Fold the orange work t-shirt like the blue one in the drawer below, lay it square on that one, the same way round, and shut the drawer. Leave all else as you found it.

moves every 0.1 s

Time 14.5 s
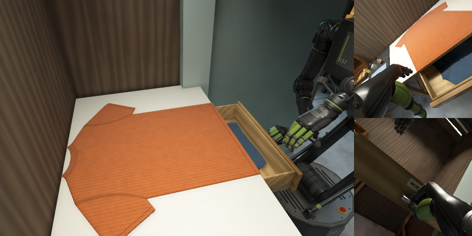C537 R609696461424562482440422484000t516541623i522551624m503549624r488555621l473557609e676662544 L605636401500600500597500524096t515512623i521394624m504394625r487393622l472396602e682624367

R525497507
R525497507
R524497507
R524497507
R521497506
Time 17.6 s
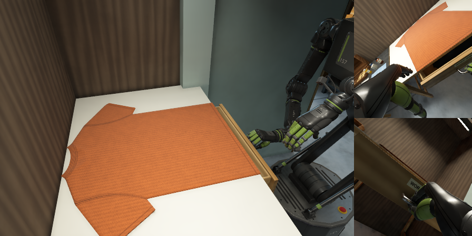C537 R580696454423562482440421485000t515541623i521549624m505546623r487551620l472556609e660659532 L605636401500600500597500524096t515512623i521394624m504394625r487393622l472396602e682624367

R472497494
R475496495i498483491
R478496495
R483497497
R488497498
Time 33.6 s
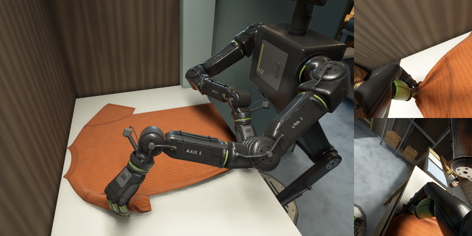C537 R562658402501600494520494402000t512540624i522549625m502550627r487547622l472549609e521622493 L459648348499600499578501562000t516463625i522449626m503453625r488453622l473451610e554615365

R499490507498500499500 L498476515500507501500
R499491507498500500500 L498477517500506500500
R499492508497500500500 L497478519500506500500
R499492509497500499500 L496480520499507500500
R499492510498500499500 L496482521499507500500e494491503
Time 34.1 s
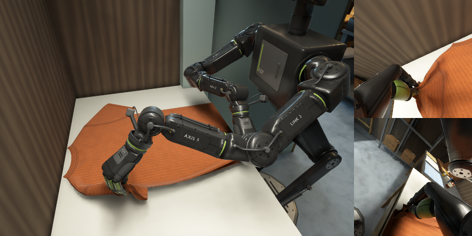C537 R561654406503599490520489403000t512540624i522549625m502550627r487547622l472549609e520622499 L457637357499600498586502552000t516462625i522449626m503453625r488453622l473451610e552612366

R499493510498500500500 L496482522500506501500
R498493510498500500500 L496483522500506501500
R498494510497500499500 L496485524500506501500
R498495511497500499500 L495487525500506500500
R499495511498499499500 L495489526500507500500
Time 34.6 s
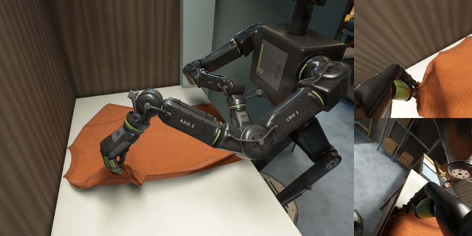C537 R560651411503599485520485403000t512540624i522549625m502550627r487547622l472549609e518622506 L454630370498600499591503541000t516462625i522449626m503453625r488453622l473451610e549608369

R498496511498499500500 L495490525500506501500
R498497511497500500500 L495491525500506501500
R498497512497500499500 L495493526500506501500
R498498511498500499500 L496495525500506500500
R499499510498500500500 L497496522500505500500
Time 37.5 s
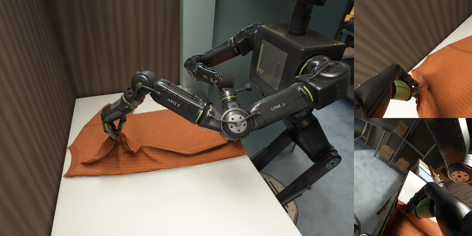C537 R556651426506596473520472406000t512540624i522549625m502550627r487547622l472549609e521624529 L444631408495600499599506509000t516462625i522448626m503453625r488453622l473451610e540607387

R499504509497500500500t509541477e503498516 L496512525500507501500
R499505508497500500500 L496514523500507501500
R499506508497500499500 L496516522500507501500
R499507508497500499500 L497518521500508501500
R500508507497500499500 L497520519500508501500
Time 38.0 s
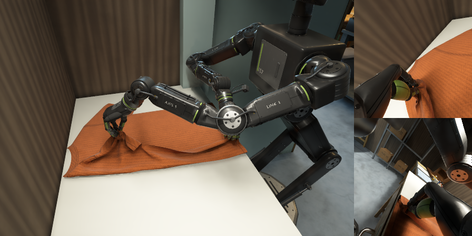C537 R555655430507594467519466408000t512541624i522549625m502550627r487547622l472549609e523624538 L441641421493600500600507495000t517462625i522448626m503454625r488453622l473451610e539609394

R500508506497500500500 L498522517501508501500e499502508
R499508505497500500500 L498522514501508501500e499498503
R500509504497500499500 L499524511500508501500e499497502
R500509503497500499500 L499524508500508501500e499498503
R499509503497500500500 L500523505500507501500e499499503
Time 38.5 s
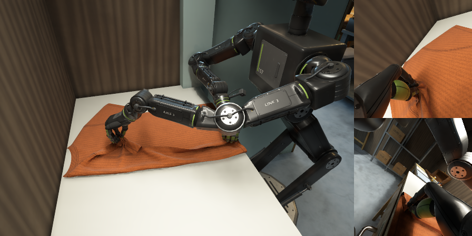C537 R555660431509592462519461410000t512541624i522549625m502550627r487547622l472549609e527626544 L440655426493600501598508480000t517462625i522448626m503454625r488453622l473451610e539609396

R501508504497500500500 L501520506500507501500e499500505
R501506505 L502516506500506501500e499500505
R500505506498501499500 L502512505500504501500e499500504
R499503506 L502505503
hold
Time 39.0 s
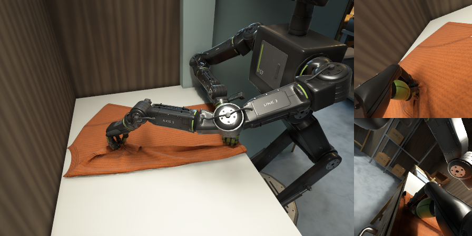C537 R555662430510591459519457412000t512541624i522549625m502550627r487547622l472549609e529627546 L439662426491600503596509473000t517462625i522448626m503454625r488453622l473451610e539609397

hold
hold
L503498504
R498501507501501501500
R498501506505501502500
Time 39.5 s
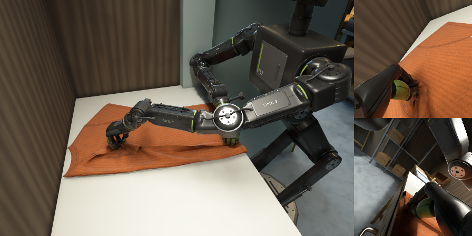C537 R555662431509591460520459411000t512541624i522549625m502550627r487547622l472549609e529627546 L439662427492600502596509473000t517462625i522448626m503454625r488453622l473451610e539609398

R499499504509501502500
R500499500513501503500
R499499496516500503500
R499498492517500503500
R501498492517500504500
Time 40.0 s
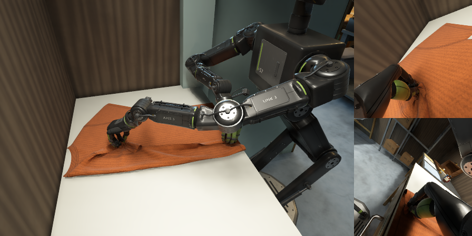C537 R555662432504599485520485403000t512541624i522549625m502550627r487547622l472549609e522624534 L439662429492600502596509472000t517462625i522448626m503454625r488453622l473451610e539609398

R503498495515500504500
R503498498512500503500
R502498499507500502500
hold
hold
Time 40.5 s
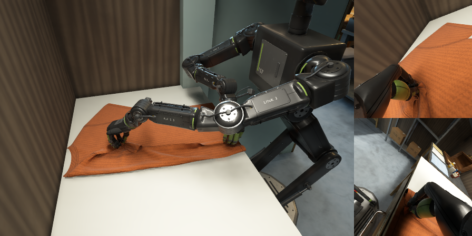C537 R555662431500600500521500402000t512541624i522549625m502551627r487547622l472549609e518621521 L439662428491600502596509473000t517462625i522448626m503454625r488453622l473451610e539609398

hold
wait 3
R501498500 L502494498500499500500
R501496499 L503488495500498500500
R501494497 L503482491500497500500
R501493496 L503479489500497499500
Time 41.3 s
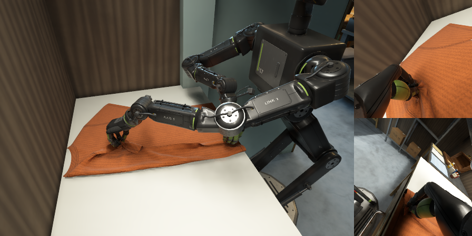C537 R555660430500600500521500402000t512541624i522549625m502551627r487547622l472549609e518621521 L440658426492600502597509476000t517462625i522448626m503454625r488453622l473451610e539609394

R502492496 L504476487500496499500
R502492496 L504473485500495500500
R502492495 L504474482500495500500
R502492494 L504476480500495499500
R502492494 L504478479500494499500
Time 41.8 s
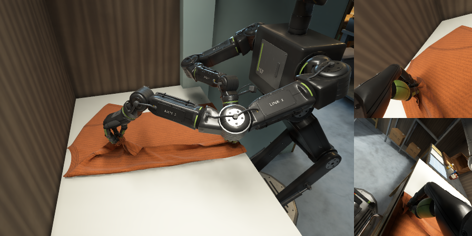C537 R556657428500600500521500402000t512541624i522549625m502551627r487547622l472549609e516619517 L442645417493600501598507484000t517462625i522448626m503454625r488453622l473451610e540605386

R502493494 L505480478500494499500
R502494494 L505484477500493499500
R502494493 L505485476500492500500
R502494492 L505485474500491500500
R502494492 L505486471500491499500
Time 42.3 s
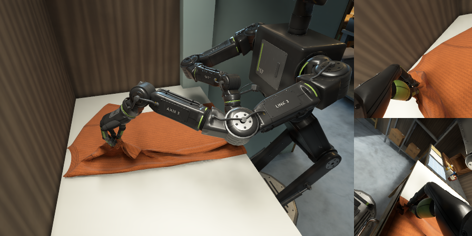C537 R556653424500600500521500402000t512541624i522549625m502551627r487547622l472549609e516617512 L444636403493600500600507499000t517462625i522448626m503454625r488453622l473451610e542602378

R503494492 L506488470500491499500e504492486
R503495492 L506490470500491499500e505492486
R503496491 L506492470500491499500
R502497491 L505494470499490499500
R502498492 L505497471499490499500
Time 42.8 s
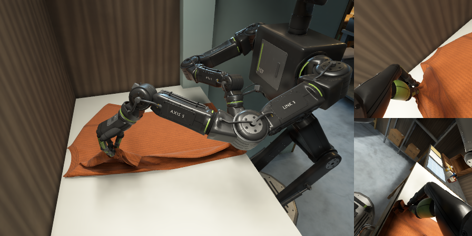C537 R557651418500600500521500402000t512541624i522549625m502551627r487547622l472549609e516617506 L446632386495600499598505517000t516462625i522448626m503454625r488453622l473451610e545599370

R503499493 L505500472500490500500
R503499492 L506503472500490500500
R503500492 L506506472500489499500
R502500492 L505508472500489499500
R502500493 L505509475500490500500
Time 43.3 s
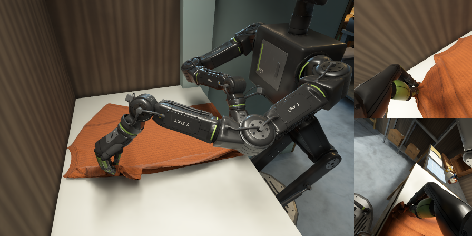C537 R558652413500600500521500402000t512541624i522549625m502550627r487547622l472549609e517617501 L449634370497600499593504536000t516462625i522448626m503453625r488453622l473451610e548600366

R502501494 L505509478499492500500
R502501495 L504510481499493500500
R502500496 L503508485500494500500
R502500497 L503506490500495500500
R501500499 L502502495
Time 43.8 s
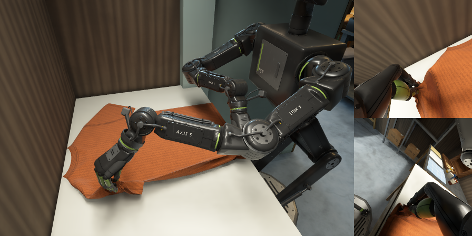C537 R559653410500600500521500402000t512541624i522549625m502551627r487547622l472549609e517617498 L451640359497600498588504548000t516461625i522448626m503453625r488453622l473451610e550602364

hold
L501498501
hold
R501499501
hold
L501498502
L501498503
hold
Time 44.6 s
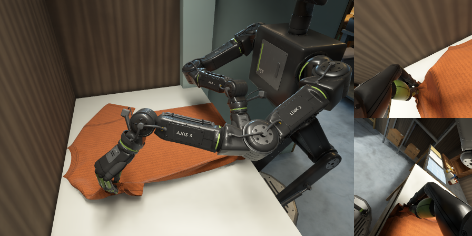C537 R559653410500600500521500402000t512541624i522549625m502550627r487547622l472549609e518617498 L451640359497600498587504548000t516461625i522448626m503453625r488453622l473451610e550602364

hold
L501499501
hold
R500499502 L500498503500501500500
R500499503 L499497508500502500500
R499499505 L497497513500504501500
R498499507 L495497516500505501500
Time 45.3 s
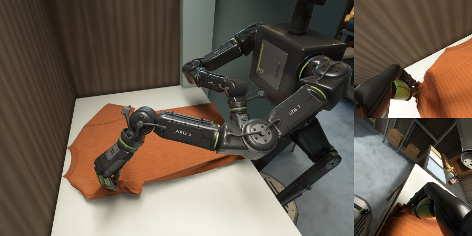C537 R558653411500600500521500402000t512541624i522549625m502550627r487547622l472549609e517617499 L450640362496600498589504545000t516461625i522448626m503453625r488453622l473451610e549602365

R498499508 L494497518500506501500
R498499508 L493496522499508502500e495497506
R498499509 L493497524499509502500
R498499510 L493497525499509501500
R497499509 L494498525500509501500
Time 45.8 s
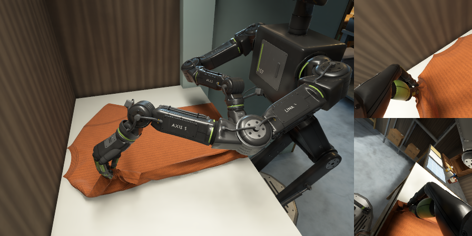C537 R557653415500600500521500402000t512541624i522549625m502550627r487547622l472549609e516617504 L445639373494600498595506531000t516461625i522448626m503453625r488453622l473451610e546601369

R497499509 L494498525500509502500
R498499509 L494499524500509502500
R498500510 L494500525500509502500
R498502510 L495502525500508502500
R498502509 L495504525500508502500
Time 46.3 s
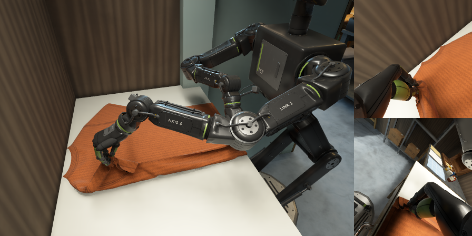C537 R555653420500600500521500402000t512541624i522549625m502550627r487547622l472549609e516617509 L441640387491600499598509515000t516461625i522448626m503453625r488453622l473451610e544603374

R498503509 L495507523499508502500
R499504509 L495509524500508502500
R498505509 L496511523500508502500
R498504508 L496512523500508502500
R499504508 L496513522500507502500
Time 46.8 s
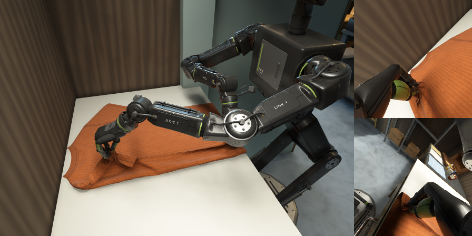C537 R554656424500600500521500402000t512541624i522549625m502550627r487547622l472549609e516618515 L438646399487599500599513500000t516461625i522448626m503453625r488453622l473451610e542605381

R499504508 L496512522500507502500
R499505508 L496512522500508502500
R499505507 L497512521500507501500
R500505507 L497513520500507501500
R500506507 L498514520500507502500
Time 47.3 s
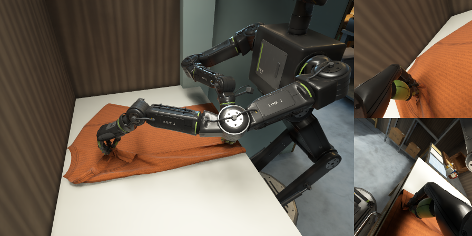C537 R553659428500600500521500402000t512541624i522549625m502550627r487547622l472549609e517620519 L435653411485599502598515486000t517461625i522448626m503453625r488453622l473451610e540607390

R499506506 L499513518500506502500
R499505504 L499512515500505501500
R500504504 L499509512500504501500
R500503503 L500507509500503501500
L501504506500502501500
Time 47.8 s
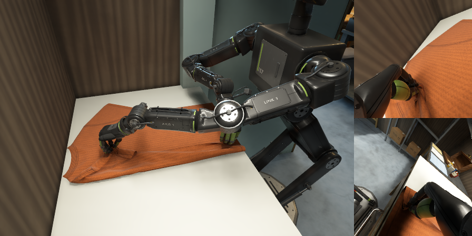C537 R552662431500600500521500402000t512541624i522549625m502550627r487547622l472549609e518621523 L433660419484599504596517477000t517461625i522448626m503454625r488453622l473451610e538608398

R501500501
R501500500
hold
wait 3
L502499499
hold
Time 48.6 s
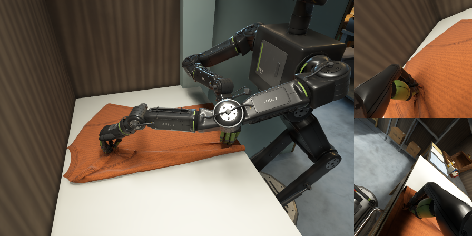C537 R552662431500600500521500402000t512541624i522549625m502550627r487547622l472549609e518621523 L433661419483598504596517476000t517461625i522448626m503454625r488453622l473451610e538608398

hold
hold
R501499502t508536481i497481490m503488493r500503500l499502500 L502499502t503463480i497522489m502507495r499497500l499497500e499495499
R500499504t505514493i499498498m501503497r500511501l498510501 L503498504t500487494i499503498m501491500r499485502l497485502
R499500504t503487500i500520502m501518499r499522502l499521501 L502497504t499515499i500479501m499472502r499474502l498472501
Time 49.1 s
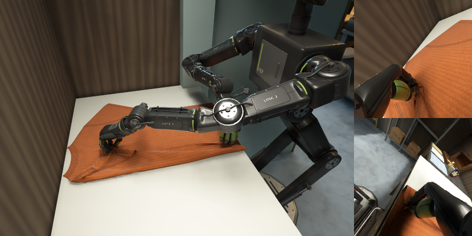C537 R552662432500600500521500402000t512542623i522552626m504555627r487553622l471555610e518621524 L433661420483598503596517476000t517459624i522445627m504448625r486444623l471442611e538607397

R500500504t503476501i500524500m499519499r500521500l501524500 L502499504t498527500i499475499m500471502r499471500l500472499
R500499504t503472501i499524498m500515498r501514499l502518499 L502499505t498532500i499477498m501479499r501480498l502482498
R500499503t501484500i499512498m500511499r501509498l501510499 L502499504t499517500i499487498m501489498l502491498
R500499503t500495500i499503500m500506500r500506499 L502499504t500505500i500495500e498495502
R501499504t500501500m500503501 L502498504i500499500e498494501
